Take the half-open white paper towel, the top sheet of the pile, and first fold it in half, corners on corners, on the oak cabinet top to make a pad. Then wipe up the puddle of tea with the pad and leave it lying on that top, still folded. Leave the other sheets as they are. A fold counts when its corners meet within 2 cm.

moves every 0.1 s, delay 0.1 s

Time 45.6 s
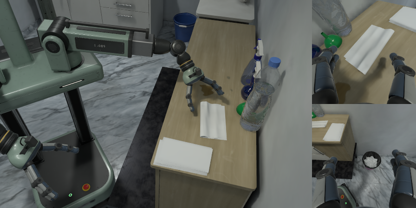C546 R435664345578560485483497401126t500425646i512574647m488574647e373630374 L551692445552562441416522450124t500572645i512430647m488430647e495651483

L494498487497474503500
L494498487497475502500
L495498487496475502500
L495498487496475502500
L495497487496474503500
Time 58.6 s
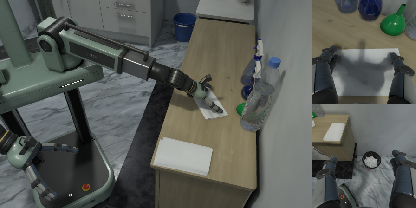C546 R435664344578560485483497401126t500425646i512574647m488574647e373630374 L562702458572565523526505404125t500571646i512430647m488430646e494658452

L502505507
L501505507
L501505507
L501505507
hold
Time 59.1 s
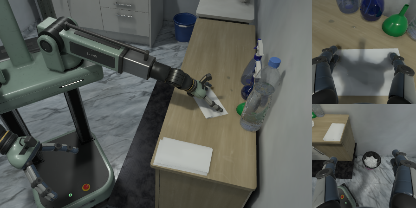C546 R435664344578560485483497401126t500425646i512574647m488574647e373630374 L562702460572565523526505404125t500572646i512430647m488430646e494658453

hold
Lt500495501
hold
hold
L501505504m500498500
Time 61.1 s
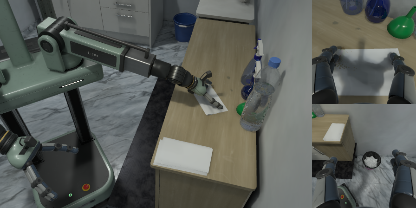C546 R435664344578560485483497401126t500425646i512574647m488574647e373630374 L563702464572565524526506404124t500571646i512430647m488430647e495658457

L501505507
L501505507
L501505507
L502505507
L502505507
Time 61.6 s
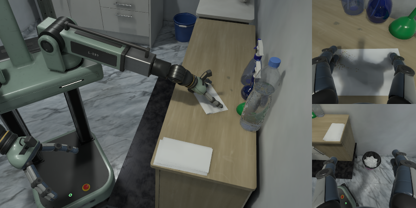C546 R435664344578560485483497401126t500425646i512574647m488574647e373630374 L563702466572565523526505404124t500571646i512430647m488430646e495658458

L502505508
hold
L502505507
L501505507
L502505507
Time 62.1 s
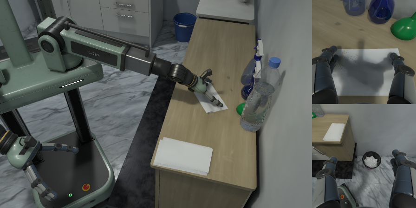C546 R435664344578560485483497401126t500425646i512574647m488574647e373630374 L563702467572565524526505404124t500572646i512430647m488430646e495658460

L501505507
L502505507
L502505507t500496501m500497500
L502505507
L501505507
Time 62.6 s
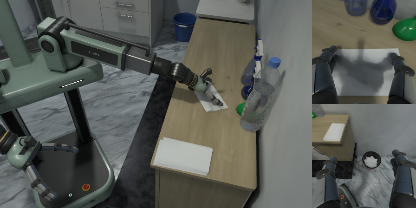C546 R435664344578560485483497401126t500425646i512574647m488574647e373630374 L564702469572565523526506404125t500572645i512430647m488430647e496658461

L501505507
L501505507
L502505507
L502505507500500500500
L502505507t500495502
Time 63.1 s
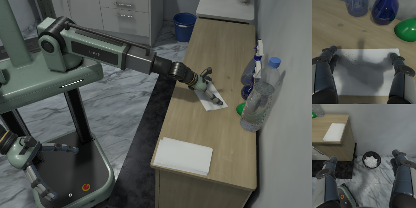C546 R435664344578560485483497401126t500425646i512574647m488574647e373630374 L564702470572565524526506404125t500572645i512430647m488430647e496658462

L502505507m500498499
L501505507
L501505507
L501505507
L502505507t500495501
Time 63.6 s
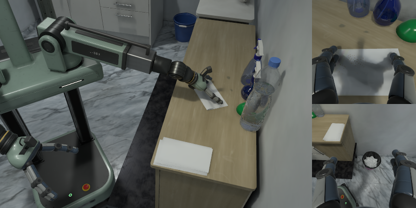C546 R435664344578560485483497401126t500425646i512574647m488574647e373630374 L564702472573564524526506404124t500572646i512430647m488431647e496658463

L502505507m500497499
L502505507
L502505507m500497499
L502505507
L502505507
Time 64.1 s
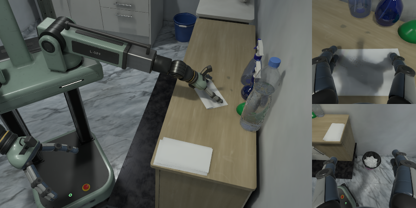C546 R435664344578560485483497401126t500425646i512574647m488574647e373630374 L564702473573564523526506404124t500571645i512430647m488430646e496658464

L501505507
L501505507
hold
L501505505
hold
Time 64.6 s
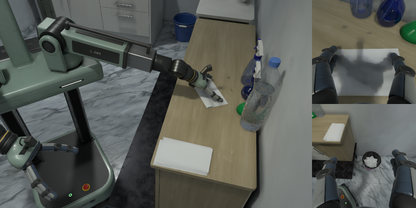C546 R435664344578560485483497401126t500425646i512574647m488574647e373630374 L565702475573564523526506404125t500571645i512430647m488430646e496659466

hold
Lm500498500
Lt500495502
hold
L501505504
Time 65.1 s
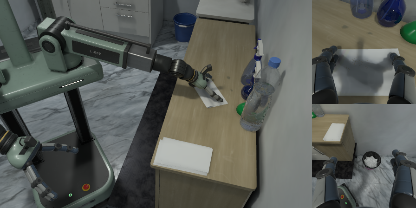C546 R435664344578560485483497401126t500425646i512574647m488574647e373630374 L565702475573564524526506404125t500571645i512430647m488430647e496659466

L501505505
L502505506
L502505507
L502505507
L502505507
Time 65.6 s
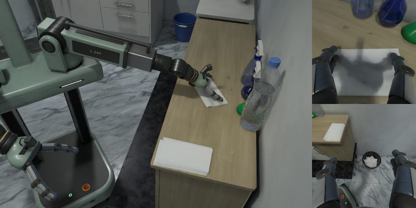C546 R435664344578560485483497401126t500425646i512574647m488574647e373630374 L565702476573564524526506404124t500571646i512430647m488430647e496658466

L502505507
L502505507
L501505507
L501505507
L501505507
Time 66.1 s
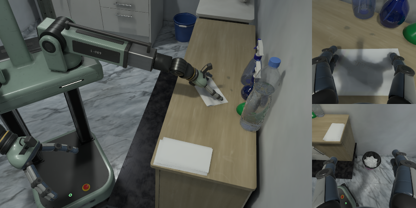C546 R435664344578560485483497401126t500425646i512574647m488574647e373630374 L565702477573564524526506404124t500571646i512430647m488430647e497658467

L502505507
L502505507m500497499
L502505507t500496502
L502505507
L502505507
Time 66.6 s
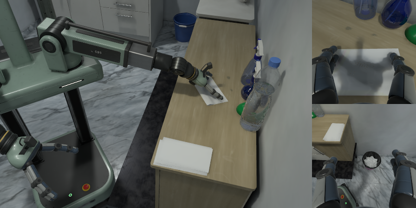C546 R435664344578560485483497401126t500425646i512574647m488574647e373630374 L565702479573564524526506404125t500572646i512430647m488430647e497658469

L502505507t500495501
L502505507
L502505507
L501505507t500496501m500497499
L501505507
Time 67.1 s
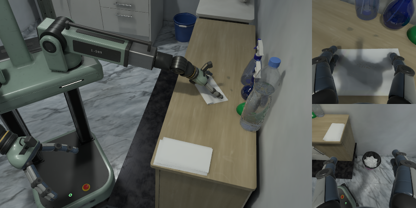C546 R435664344578560485483497401126t500425646i512574647m488574647e373630374 L566702480573564524526506404125t500572645i512430647m488430647e497658470

L501505507
L501505507
L502505507
L502505507
L502505507
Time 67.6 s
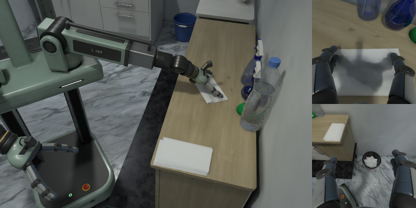C546 R435664344578560485483497401126t500425646i512574647m488574647e373630374 L566702482573564524526506404125t500572645i512430647m488430647e497658471

L501505507
L501505507
L501505507
L502505507t500495502
L502505507
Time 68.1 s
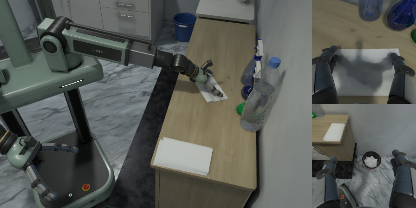C546 R435664344578560485483497401126t500425646i512574647m488574647e373630374 L566702483573564524526506404125t500572645i512430647m488430647e497658472

L502505507
L502505507
L502505507
L501505507
L501505507t500495501
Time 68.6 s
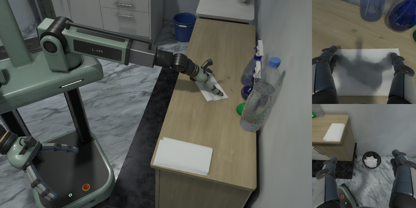C546 R435664344578560485483497401126t500425646i512574647m488574647e373630374 L566702485573564523526506404125t500572646i512430647m488430647e498658474

L501505507
L502505507
L502505507
L502504507
L502504507
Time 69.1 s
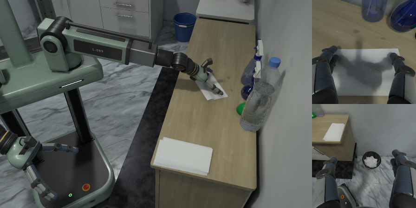C546 R435664344578560485483497401126t500425646i512574647m488574647e373630374 L567702486573564524526506404125t500572645i512430647m488430646e498658475

L502504507
L501504507
L501504507
L501504507
L501505506
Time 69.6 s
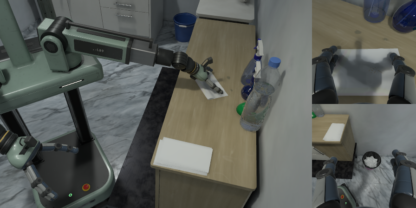C546 R435664344578560485483497401126t500425646i512574647m488574647e373630374 L567702488573564523526506404124t500571645i512430647m488430646e498658476

L501505506t500495502
L501505506501500500500
L501505506
hold
hold
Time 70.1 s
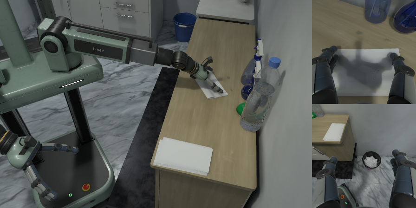C546 R435664344578560485483497401126t500425646i512574647m488574647e373630374 L567702489573564523526506404125t500572645i512430647m488430646e498659477

hold
L501504504m500498500
L502505506
L502505507
L502505507m500498499
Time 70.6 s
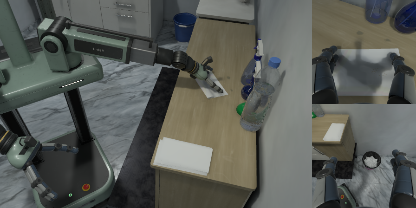C546 R435664344578560485483497401126t500425646i512574647m488574647e373630374 L567702490573564524526506404125t500572645i512430647m488430647e498659477

L502505507
L502505507
L502505507
L502505507
L502505508
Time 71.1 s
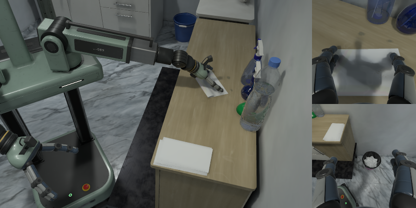C546 R435664344578560485483497401126t500425646i512574647m488574647e373630374 L568702491573564524526506404125t500572645i512430647m488430646e499659479

L502505508
L502505508
L502505508
L502505508
L502505508m500497500
